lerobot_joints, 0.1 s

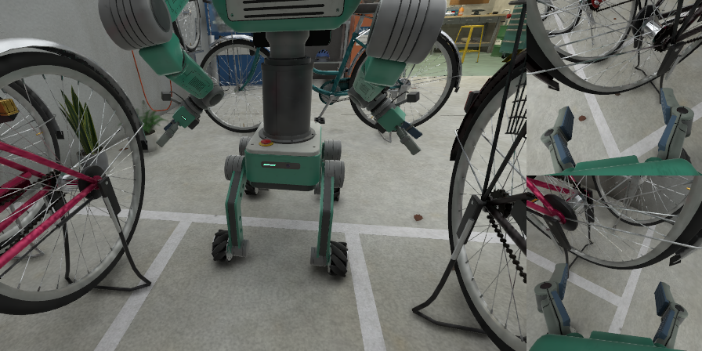R joints 77 -7 8 138 57 85 56, 144 -392 423, 26 -73 -64, -94 -33 0, 116. L joints 71 -8 8 137 58 87 62, 108 392 418, 24 74 -64, 95 -30 0, 116. Torso joints 11. Base. Camera 907 104 724, -86 -18 -47, -19 98 -3
{"right_j1.pos": 77.1, "right_j2.pos": -6.5, "right_j3.pos": 7.9, "right_j4.pos": 137.5, "right_j5.pos": 57.0, "right_j6.pos": 85.5, "right_j7.pos": 55.8, "right_grip.pos": 100, "left_j1.pos": 71.4, "left_j2.pos": -8.0, "left_j3.pos": 7.5, "left_j4.pos": 137.5, "left_j5.pos": 58.3, "left_j6.pos": 87.3, "left_j7.pos": 61.9, "left_grip.pos": 100, "t1.pos": 11.4, "forward.pos": 0.0, "left.pos": 0.0, "turn_left.pos": 0.0}

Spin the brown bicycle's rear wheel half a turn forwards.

{"done": true}
